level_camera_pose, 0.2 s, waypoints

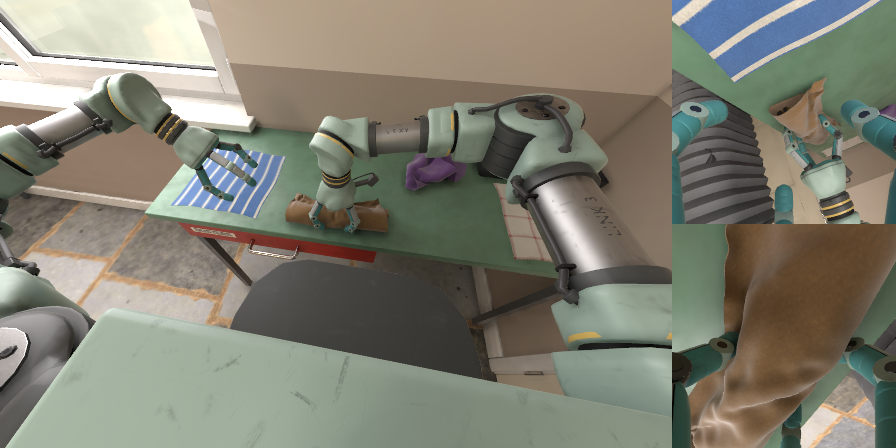R 3 490 347, 1 100 2, -19 2 -98, 71, tips 0 -46 148, 34 24 147, -34 29 146. L -227 397 396, 64 76 -10, 16 0 99, 103, tips 0 60 147, 51 -30 147, -51 -30 147. Base. Head 10 56. Camera 1247, 0 83 56, 100 0 0
R501622337501600502481502402071t500500500i500500500m500500500 L443599349564576490516500599103t500500500i500500500m500500500 B500500500 E500500

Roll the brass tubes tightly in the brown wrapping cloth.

R501622337501600502481502402056t500514498i498492499m500494500 B465500500
